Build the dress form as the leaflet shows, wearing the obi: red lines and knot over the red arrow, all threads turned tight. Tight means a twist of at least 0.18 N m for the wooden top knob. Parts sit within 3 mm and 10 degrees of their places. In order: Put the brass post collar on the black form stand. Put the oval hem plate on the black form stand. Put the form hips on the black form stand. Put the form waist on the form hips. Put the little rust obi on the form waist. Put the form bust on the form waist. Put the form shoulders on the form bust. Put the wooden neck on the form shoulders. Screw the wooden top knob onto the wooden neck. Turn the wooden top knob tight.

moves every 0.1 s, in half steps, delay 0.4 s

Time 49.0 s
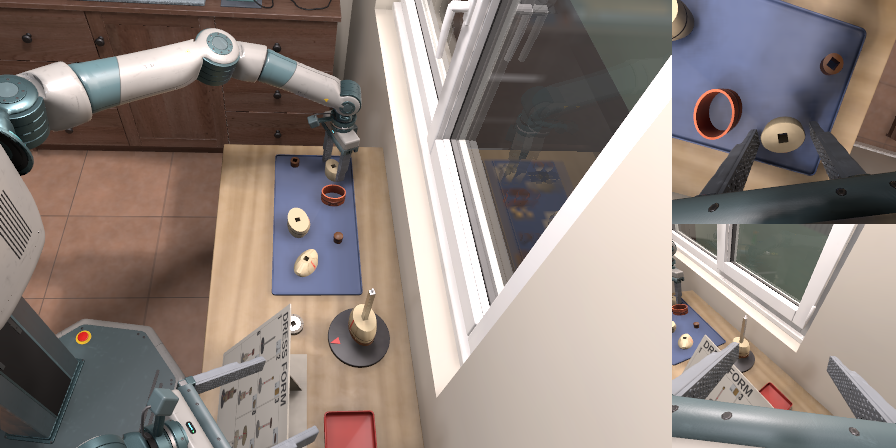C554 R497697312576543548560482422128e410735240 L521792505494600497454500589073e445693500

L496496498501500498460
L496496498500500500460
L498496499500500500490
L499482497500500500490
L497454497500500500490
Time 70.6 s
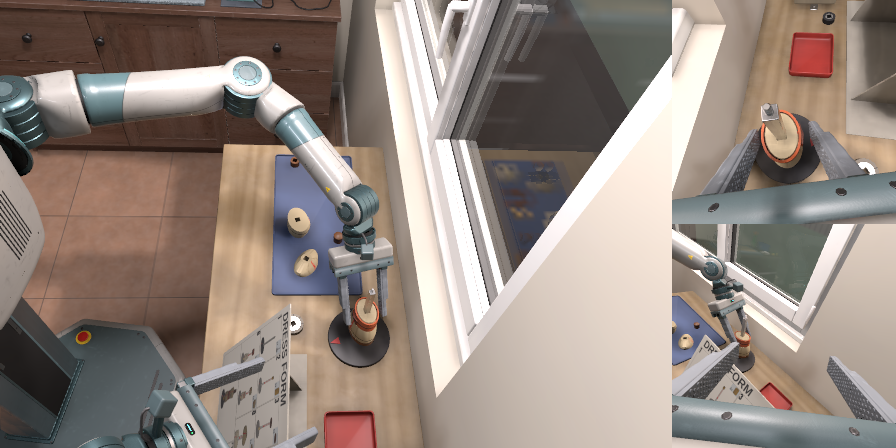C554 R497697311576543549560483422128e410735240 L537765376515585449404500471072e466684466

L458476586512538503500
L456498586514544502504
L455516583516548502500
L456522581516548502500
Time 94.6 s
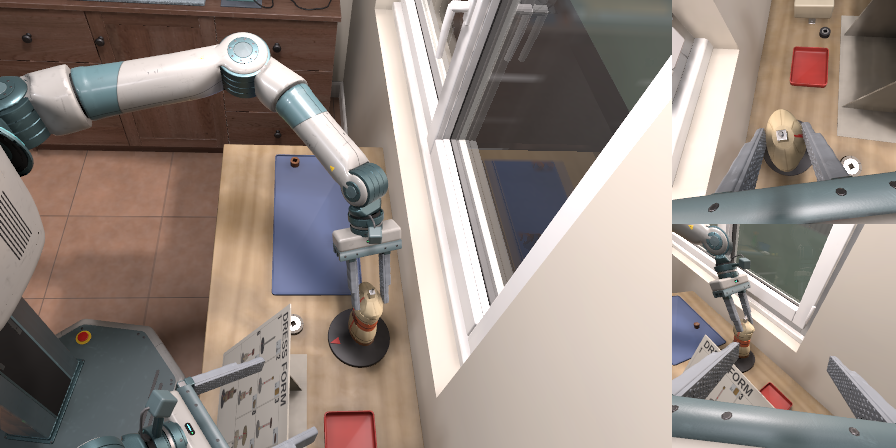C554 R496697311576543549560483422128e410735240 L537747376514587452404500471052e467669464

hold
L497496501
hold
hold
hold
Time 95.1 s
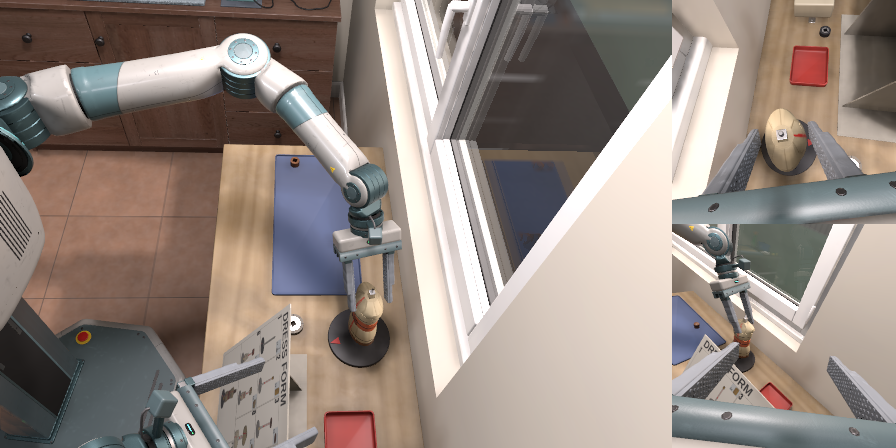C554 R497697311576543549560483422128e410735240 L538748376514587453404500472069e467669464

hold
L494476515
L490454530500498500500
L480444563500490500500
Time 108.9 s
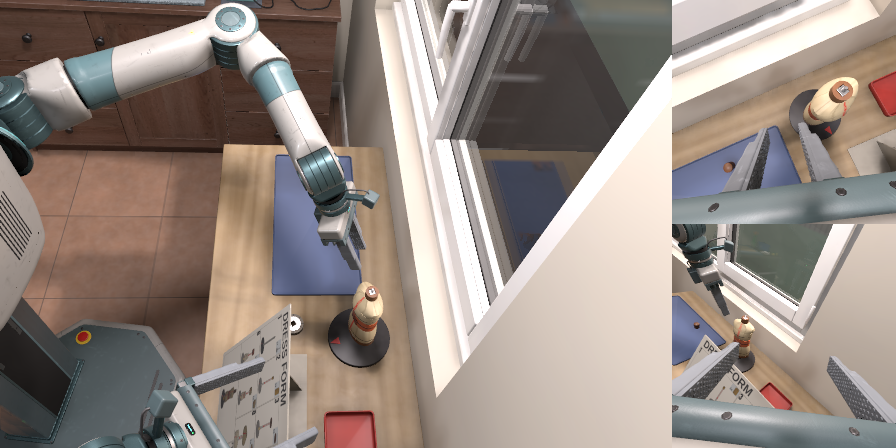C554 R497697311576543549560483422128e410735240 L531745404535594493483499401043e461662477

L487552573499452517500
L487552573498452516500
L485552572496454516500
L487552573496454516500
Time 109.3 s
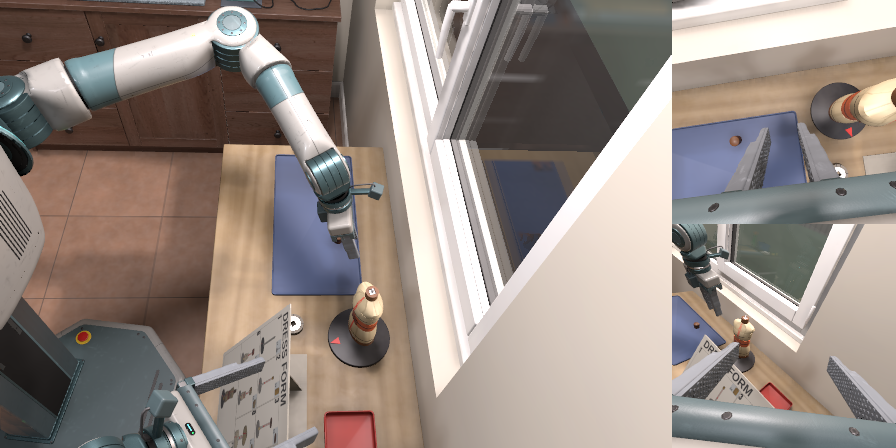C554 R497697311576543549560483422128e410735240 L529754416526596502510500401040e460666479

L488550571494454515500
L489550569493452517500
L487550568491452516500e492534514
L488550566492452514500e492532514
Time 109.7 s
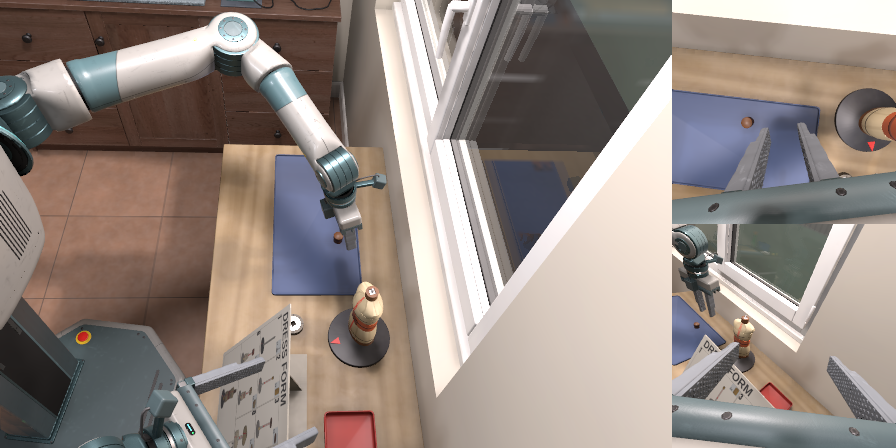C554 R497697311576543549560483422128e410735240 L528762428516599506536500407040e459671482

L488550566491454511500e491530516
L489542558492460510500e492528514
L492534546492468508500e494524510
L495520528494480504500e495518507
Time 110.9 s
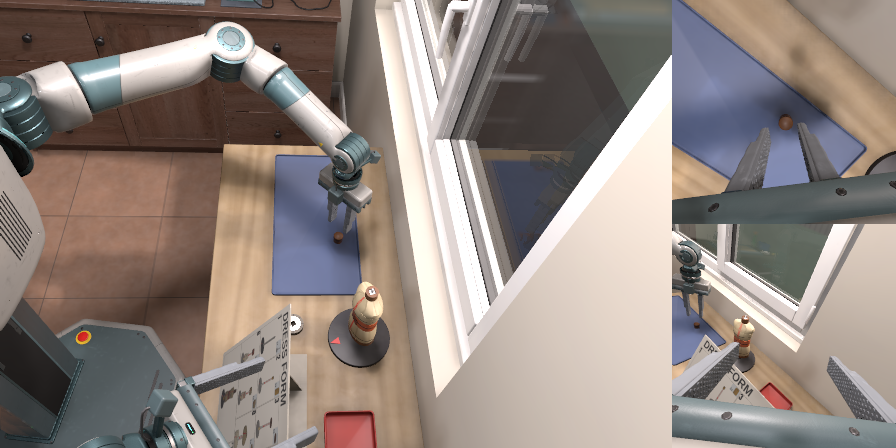C554 R497697311576543549560483422128e410735240 L524778448500600500575500434040e455680489

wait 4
L498518499
L499538497
L499560497
L499568497
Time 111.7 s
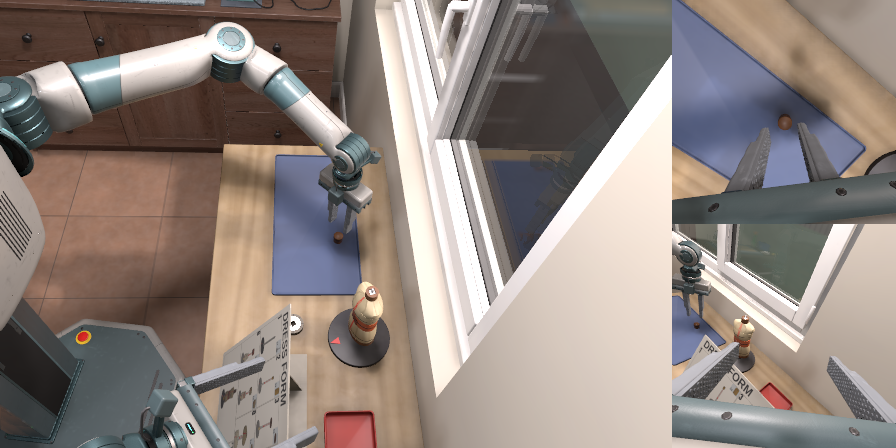C554 R497697311576543549560483422128e410735240 L525778447500600500575500434040e455680489

L498566499
L498554499
L498534499
hold
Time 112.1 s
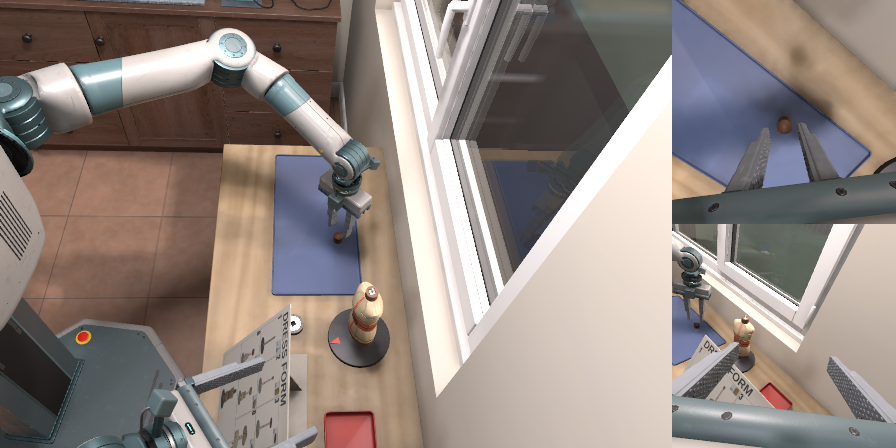C554 R497697311576543549560483422128e410735240 L525786447500600500575500434040e456685487

hold
hold
hold
L498498499500500500460
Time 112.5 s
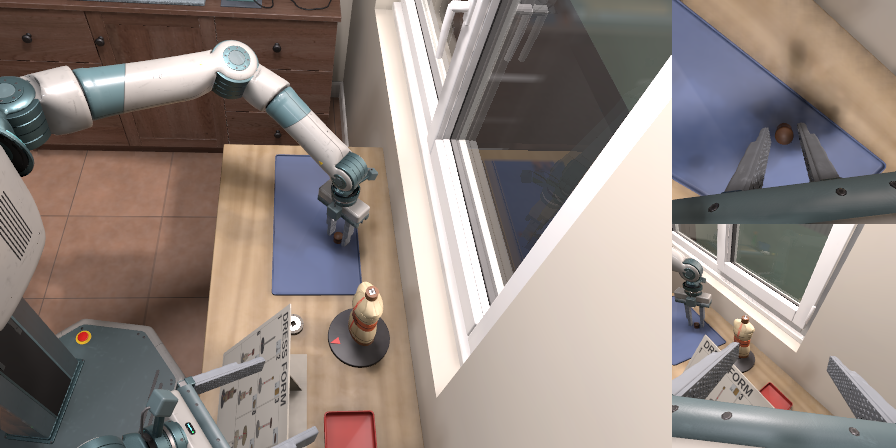C554 R497697311576543549560483422128e410735240 L525793447500600500575500434040e457689485

hold
hold
hold
L498484499
L498456499500498500500
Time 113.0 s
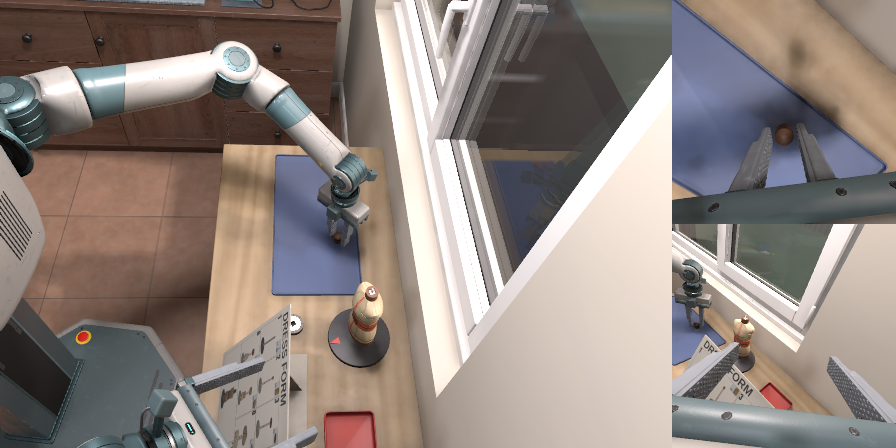C554 R497697311576543549560483422128e410735240 L525793447500600500575500434024e457689485

L501422487500494500500
L503392471500486500500
L507380447500476500500e518436477
L510376428502468501500
L512378414501462503500
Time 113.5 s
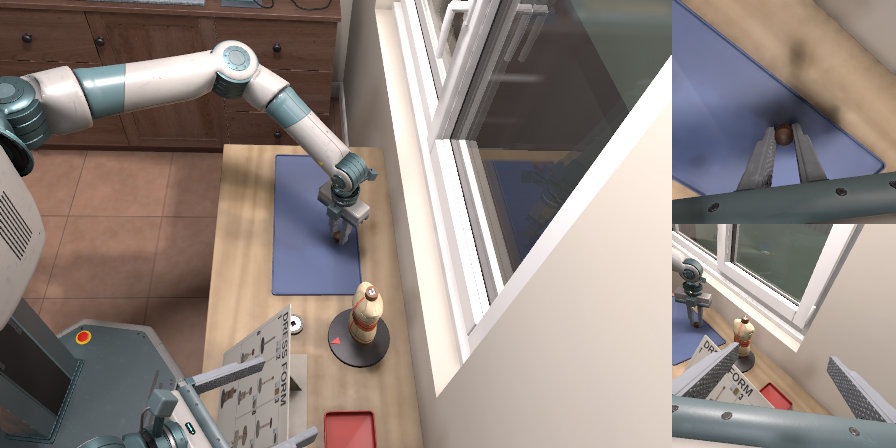C554 R497697311576543549560483422128e410735240 L525790447500600500575500434024e457686486

L511380409501460503500
L512382408500458500500
L512382408500458500500
L512382408500458500500
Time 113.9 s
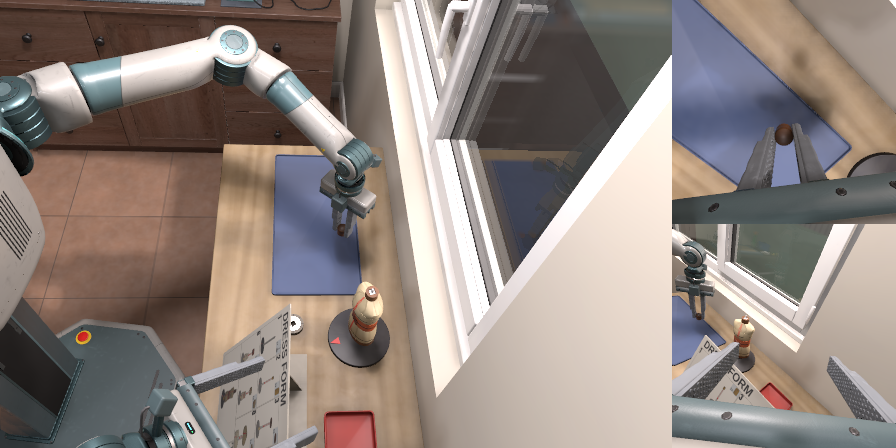C554 R497697311576543549560483422128e410735240 L527769437500600500585500447024e459676482

L513382406500458500500
L513388399500458500500
L516396394500456500500
L516412383500456500500
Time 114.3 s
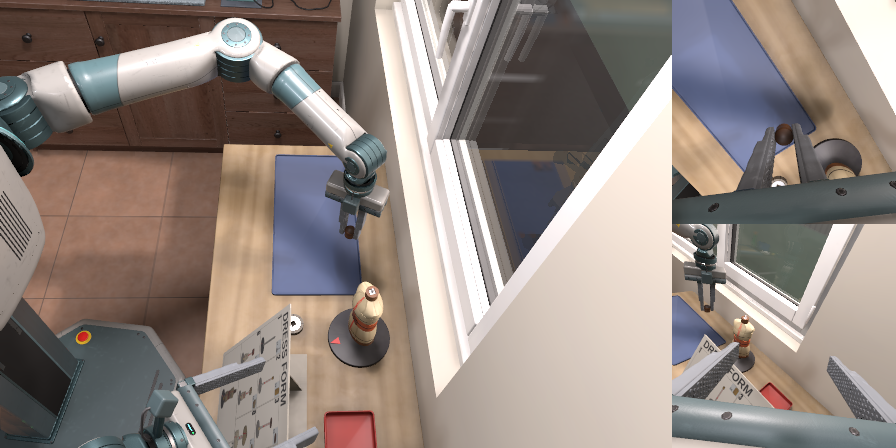C554 R497697311576543549560483422128e410735240 L530750422500600500595500468024e463666473

L518430373500454500500
L520452363500456500500
L521474359500456500500
L520490368499460497500
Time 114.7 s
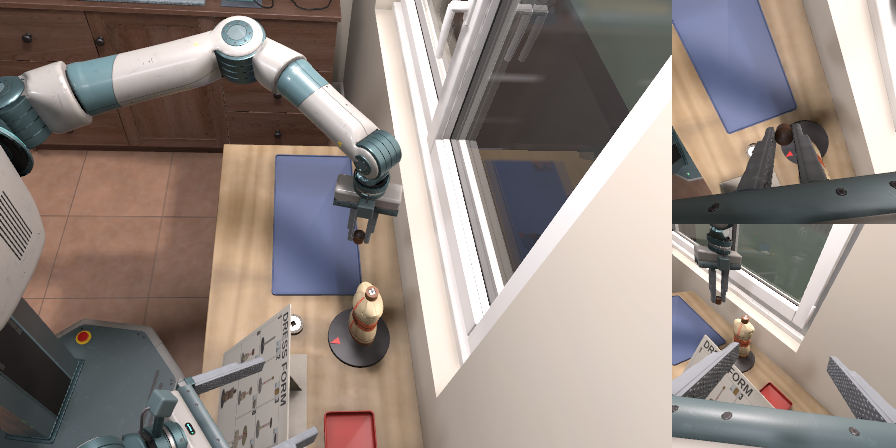C554 R497697311576543549560483422128e410735240 L533734405500600500600500492024e467658459

L516498388499466497500
L511500420499476497500
L505500457
hold
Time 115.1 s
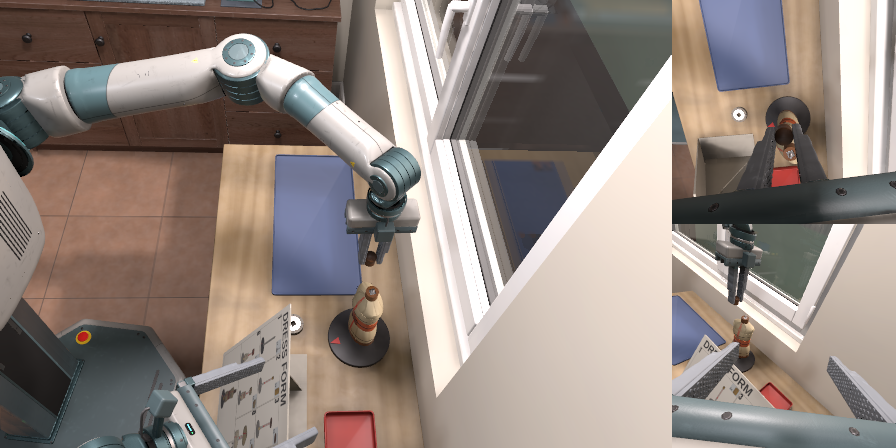C554 R497697311576543549560483422128e410735240 L536728386499600500599501514024e471656437

hold
hold
hold
hold
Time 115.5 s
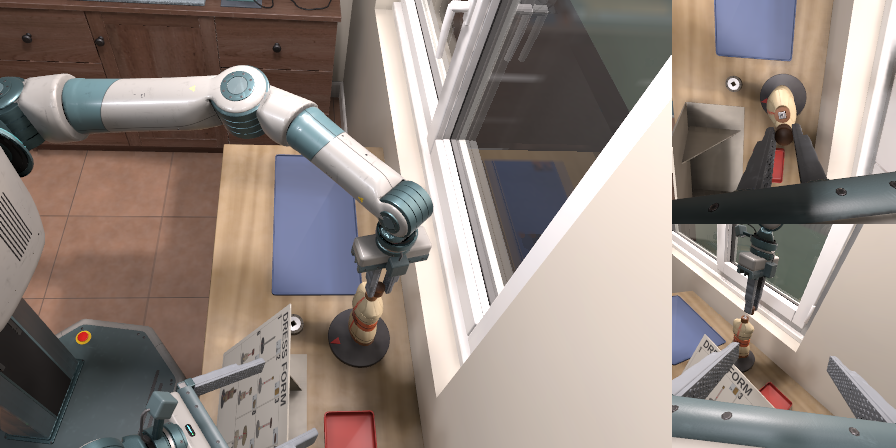C554 R497697311576543549560483422128e410735240 L539728373500600500596500527024e471658425

hold
hold
L496498505
hold
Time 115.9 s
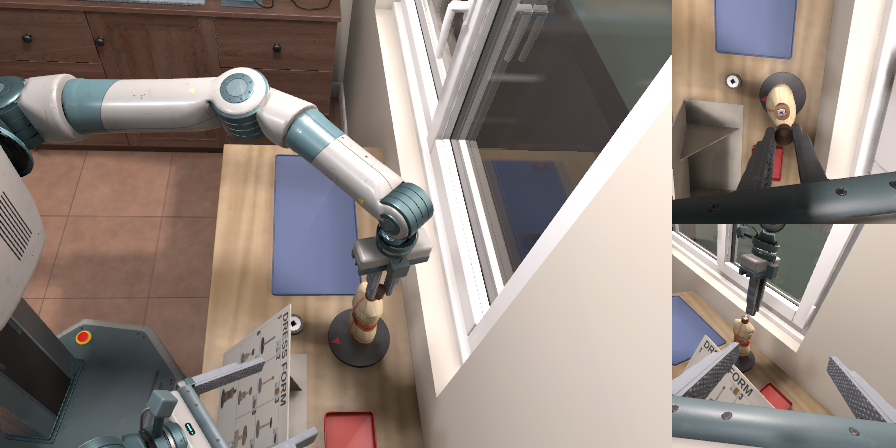C554 R497697311576543549560483422128e410735240 L539728372500600500596500527024e471658425

hold
hold
L494504515
L489508526
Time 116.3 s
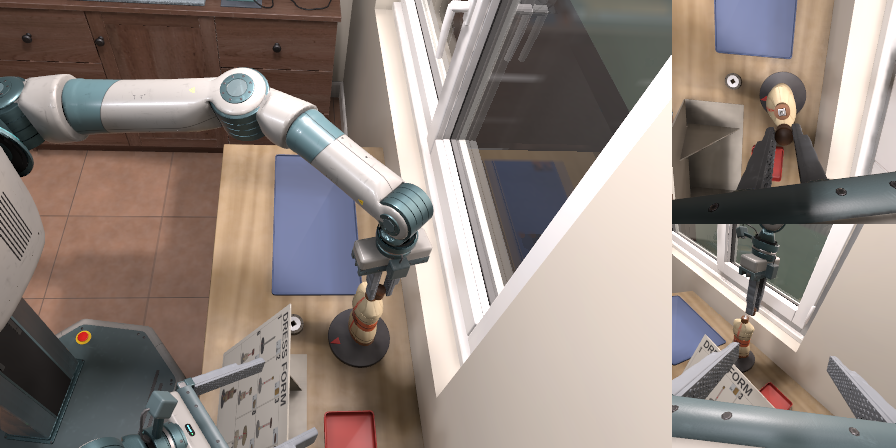C554 R497697311576543549560483422128e410735240 L539728373500600500596500527024e471658426

L488512534
L489512532
L493512523
L495514513
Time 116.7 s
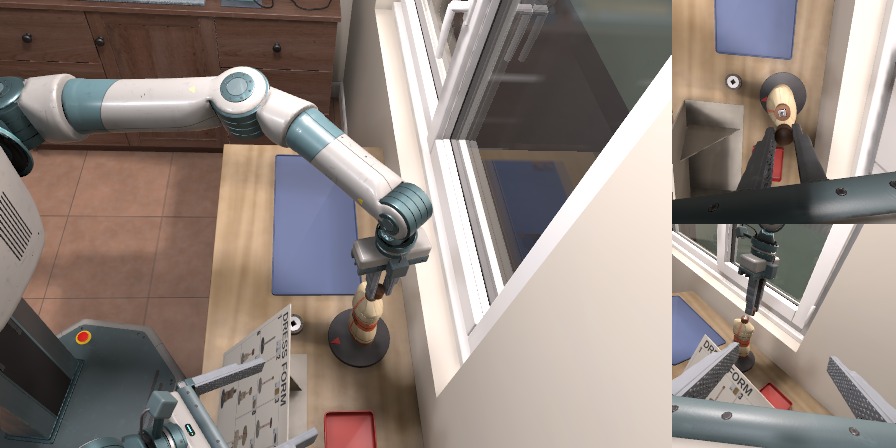C554 R497697311576543549560483422128e410735240 L538729374500600500596500527024e471658428

L496514505
L497516503
L497514503
L497514503
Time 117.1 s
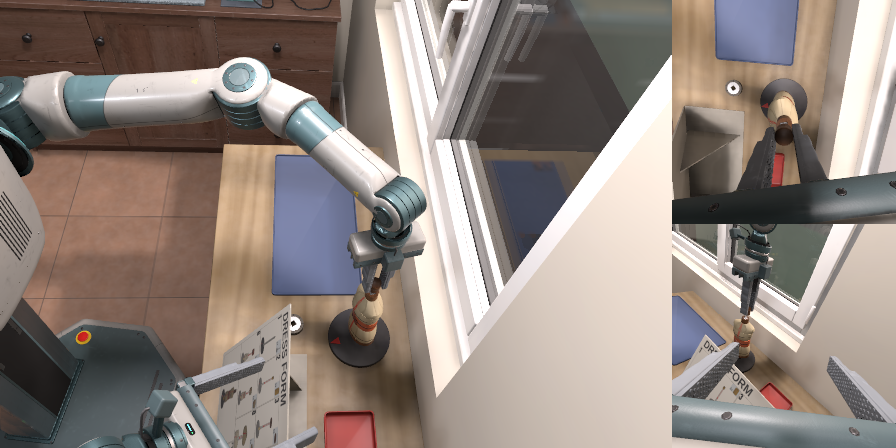C554 R497697311576543549560483422128e410735240 L537731378500600500596500527024e471658433

hold
hold
L497502503
hold
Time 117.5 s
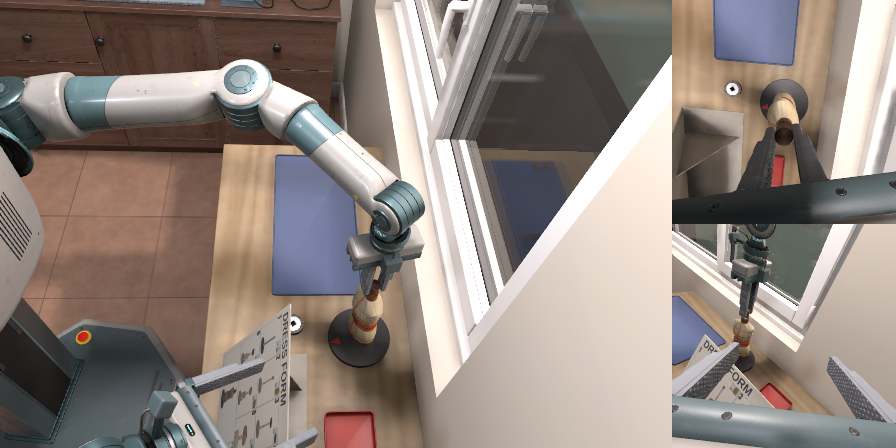C554 R497697311576543549560483422128e410735240 L537734378500600500596500527024e471660433

hold
L497500503500544500500e502504490
L497498503500586500500
L497498503500622500500
L495498502500634500500
L495498502500638500500
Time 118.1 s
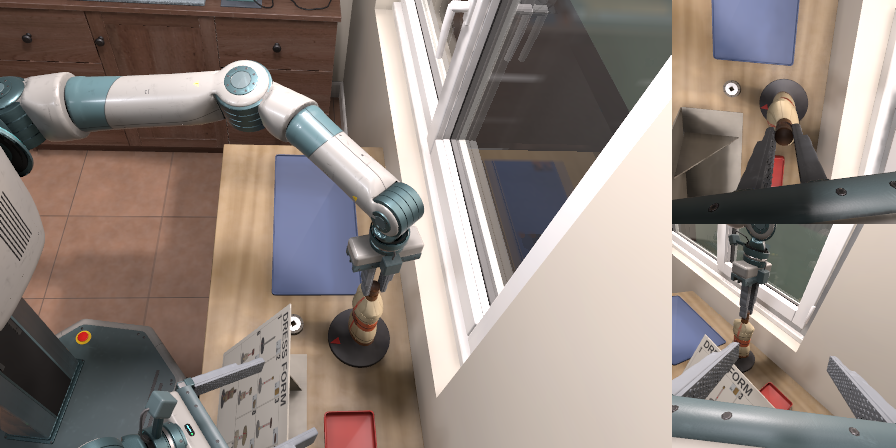C554 R497697311576543549560483422128e410735240 L537734378500600500596500526024e471660433

L495498502500640500500
L495498502500640500500
L495498502500640500500
L495498502500640500500
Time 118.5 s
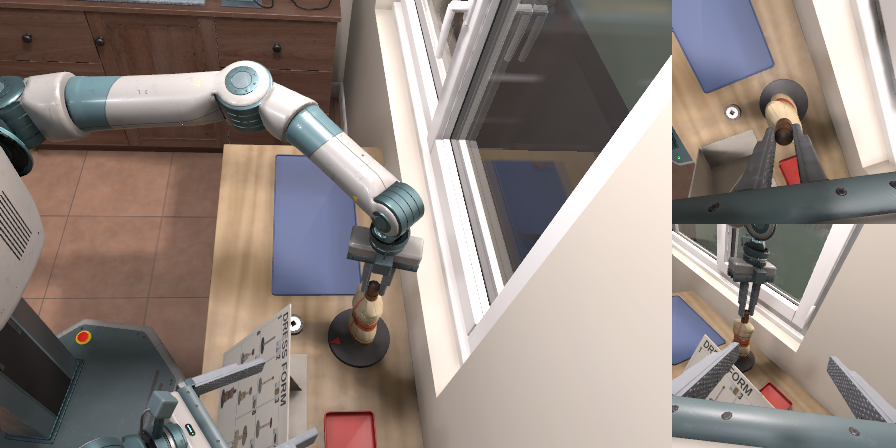C554 R497697311576543549560483422128e410735240 L537734378500600500593500464024e472661433

L497498503500642500500
L496498505500642500500
L496498505500642500500
L496498505500640500500
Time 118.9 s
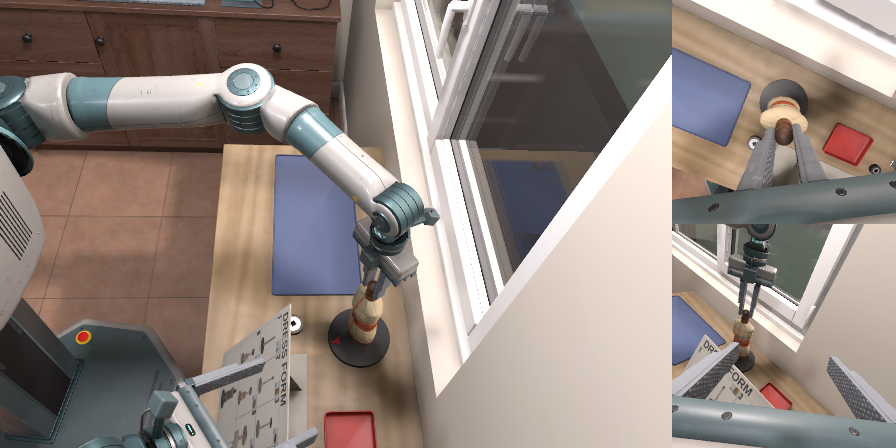C554 R497697311576543549560483422128e410735240 L537734378500600500532500405024e472663434

L496498505500640500500
L497498503500640500500
L497498503500640500500
L497498503500640500500
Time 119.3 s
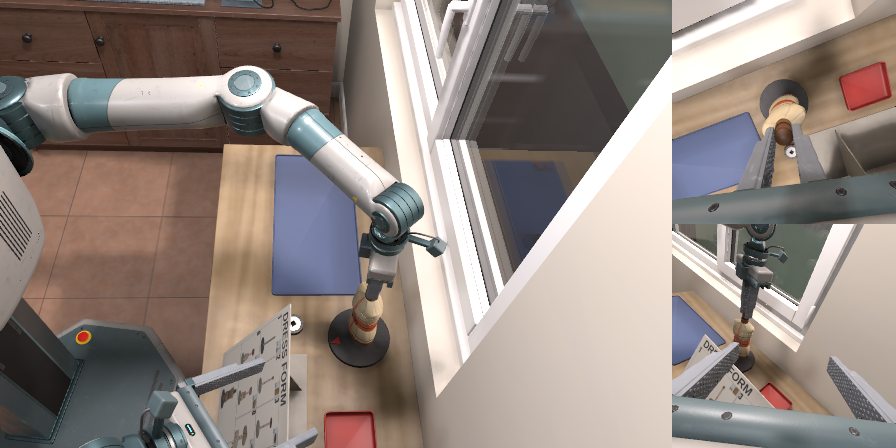C554 R497697311576543549560483422128e410735240 L537734378500600500455500411024e472664434

L497498503500640500500
L497498503500640500500
L497498503500640500500
L497498503500640500500
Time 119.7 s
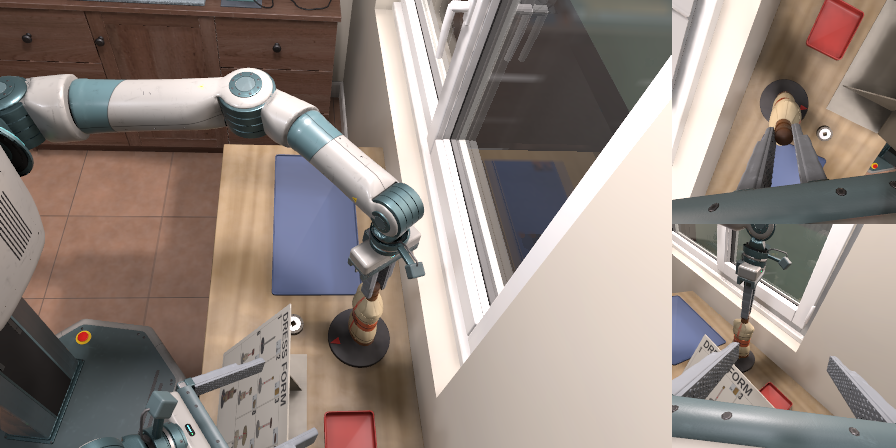C554 R497697311576543549560483422128e410735240 L537734378500600500405500468024e472665434

L497498503500640500500
L497498503500642500500
L497498503500642500500e500502489
L497498503500640500500
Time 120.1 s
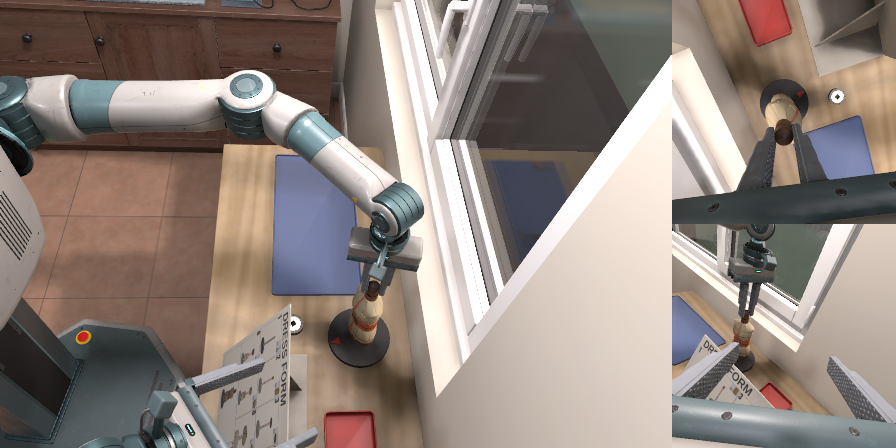C554 R497697311576543549560483422128e410735240 L537734378500600500406500535024e472667434

L497498503501640498500
L497498503501640498500
L497498503500634500500
L497498503500598500500
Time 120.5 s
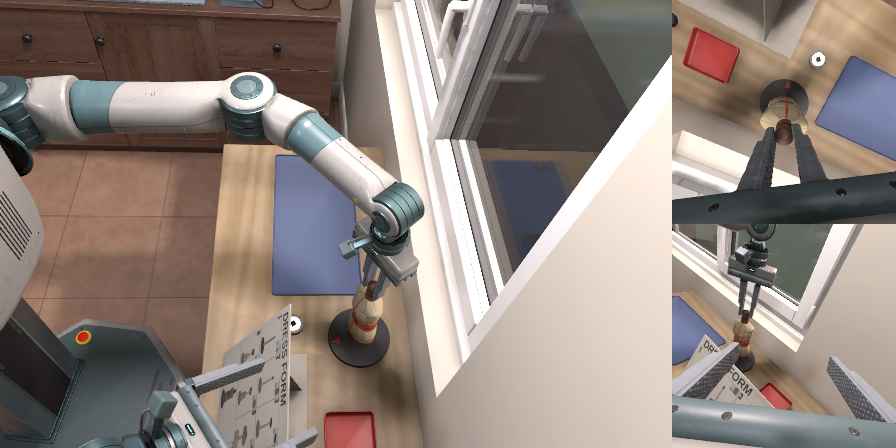C554 R497697311576543549560483422128e410735240 L537734378500600500467500594024e472667434

hold
hold
hold
hold
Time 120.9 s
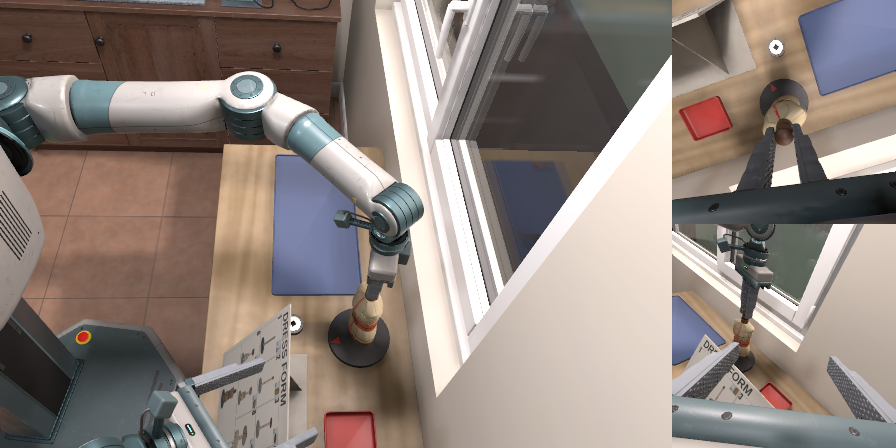C554 R497697311576543549560483422128e410735240 L537734378500600500532500595024e472667434

hold
L497498503500500500513
hold
hold
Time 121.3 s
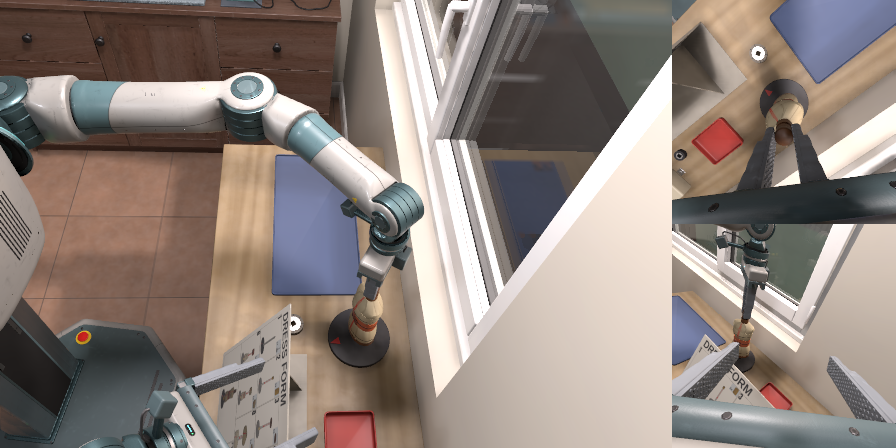C554 R497697311576543549560483422128e410735240 L537734378500600500546500589024e472667434

hold
L497498501500476500500
L497498501500434500500
L497498503500394500500
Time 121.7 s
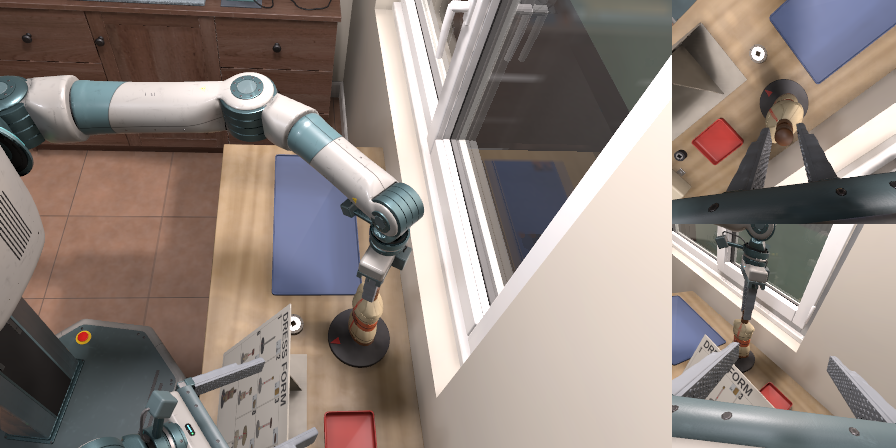C554 R497697311576543549560483422128e410735240 L537734378500600500546500589037e472667434

L497498503500368500500
L497498503500358500500
L497498503500356500500
L499498502500354500500
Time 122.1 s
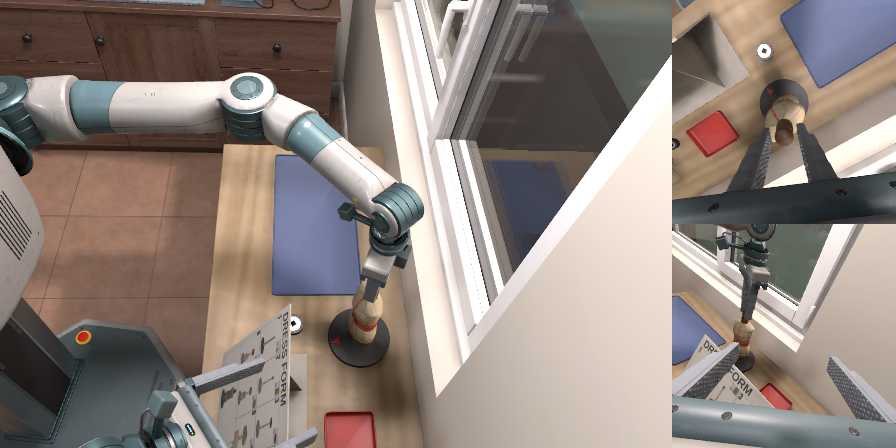C554 R497697311576543549560483422128e410735240 L537735378500600500511500599037e472667434

L499498502500354500500
L497498501500354500500
L497498503500356500500e499494491
L497498503501356498500
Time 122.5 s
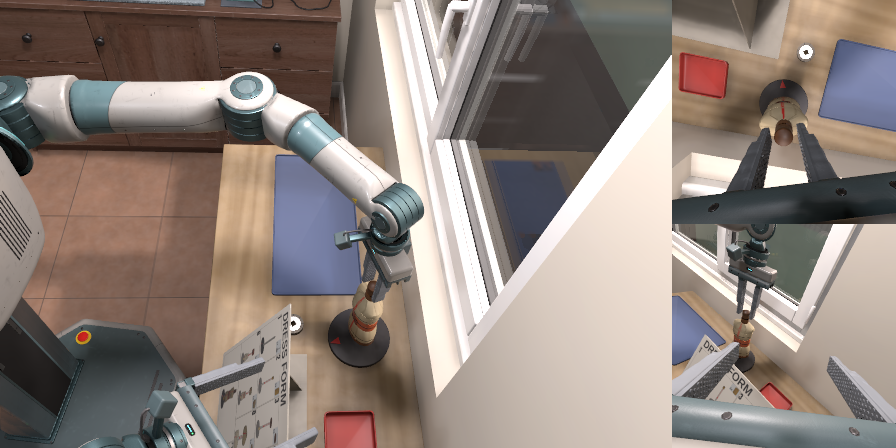C554 R497697311576543549560483422128e410735240 L537734378500600500436500577037e472667434

L497498503501354498500
L497498501499354497500
L497498501498354499500
L497498503498354499500
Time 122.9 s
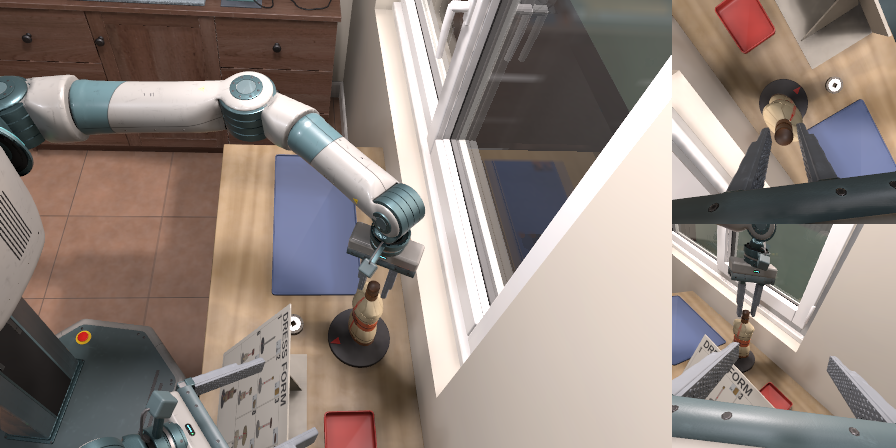C554 R497697311576543549560483422128e410735240 L537735378500600501400499507037e472666433

L497498503498354499500
L497498503500354500500
L498498504500356500500
L498498504500356500500
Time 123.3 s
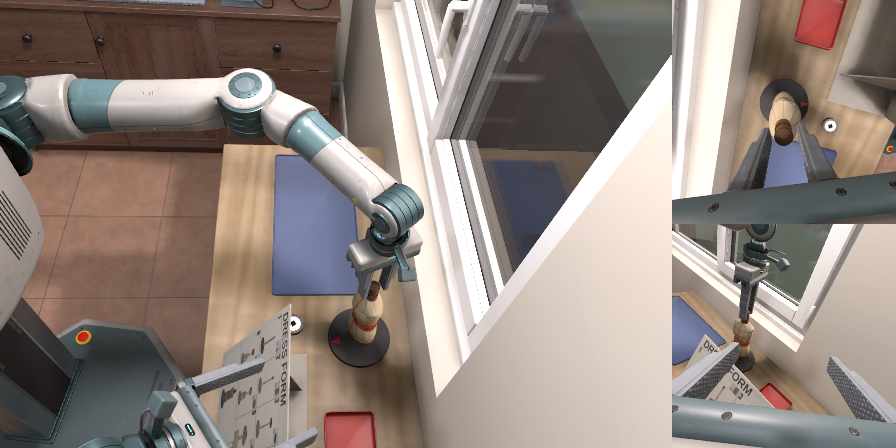C554 R497697311576543549560483422128e410735240 L537735378500600500420500440037e472665434

L497498501500354500500
L497498501500354500500e496488488
L497498501500354500500
L497498503500354500500
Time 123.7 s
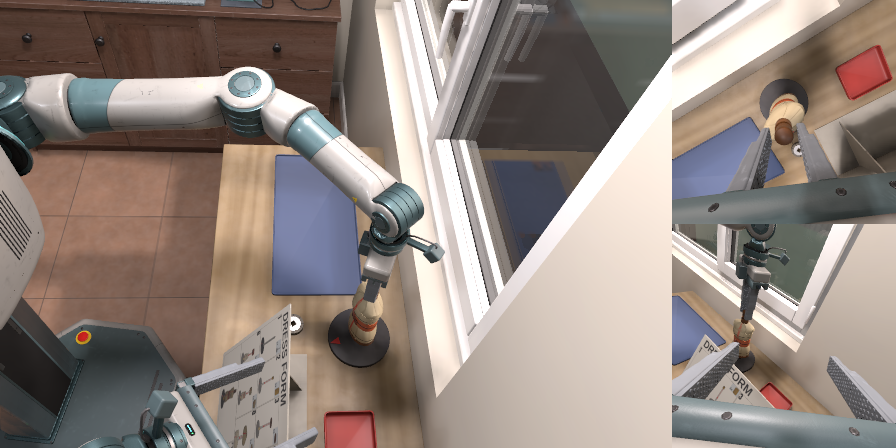C554 R497697311576543549560483422128e410735240 L537735378500600500487500401037e472664434

L497496503500354500500
L497498503500356500500
L497498503500356500500
L497498501500380500500
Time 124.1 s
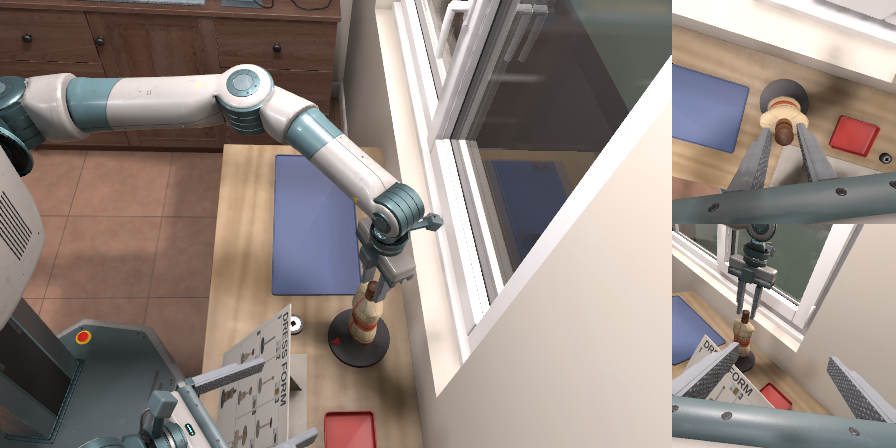C554 R497697311576543549560483422128e410735240 L537735378500600500571500430037e472662433

L497498501500422500500
L497498503500462500500
hold
hold
